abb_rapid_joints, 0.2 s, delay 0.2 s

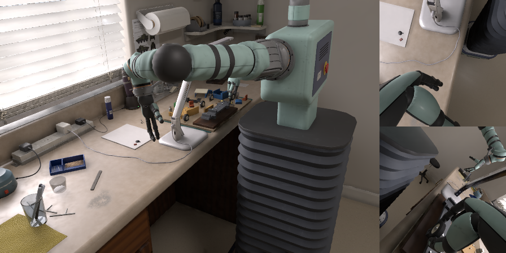R joints 13 55 -19 127 110 -86 -19, 312 -181 90, 4 10 -99, 3 99 10, 17, tips 13 19 104, 13 60 105, 5 37 53. L joints 68 91 -74 114 135 -114 46, 299 397 172, -71 41 -57, -49 29 82, 81, tips 13 10 103, 18 -89 104, 3 -90 105. Torso joints 348. Base. Camera -273 1112 612, 49 -76 -43, -85 -52 -4
T_ROB_R: MoveAbsJ [12.9,54.7,-19.0,126.8,110.5,-85.7,-19.4], vmax, fine, tool0;
T_ROB_R: g_MoveTo 17.4;
T_ROB_R: Set_thumb [12.8,18.6,104.5];
T_ROB_R: Set_index [12.8,59.8,104.9];
T_ROB_R: Set_middle [5.3,37.3,53.2];
T_ROB_L: MoveAbsJ [67.9,90.6,-74.3,114.5,134.5,-113.8,46.0], vmax, fine, tool0;
T_ROB_L: g_MoveTo 80.6;
T_ROB_L: Set_thumb [12.7,10.3,103.3];
T_ROB_L: Set_index [17.8,-89.0,104.3];
T_ROB_L: Set_middle [3.4,-89.5,105.2];
Set_torso [348.4];
Set_base [0.0,0.0,0.0];

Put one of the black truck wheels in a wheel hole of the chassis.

T_ROB_R: MoveAbsJ [15.0,51.3,-28.1,126.9,101.4,-87.2,-13.8], vmax, fine, tool0;
T_ROB_R: g_MoveTo 2.0;
T_ROB_R: Set_thumb [13.5,28.4,102.8];
T_ROB_R: Set_index [13.7,50.0,103.2];
T_ROB_R: Set_middle [5.3,37.5,52.7];
T_ROB_L: MoveAbsJ [67.9,90.6,-74.3,114.7,134.5,-113.8,46.1], vmax, fine, tool0;
Set_base [0.1,-0.1,0.0];
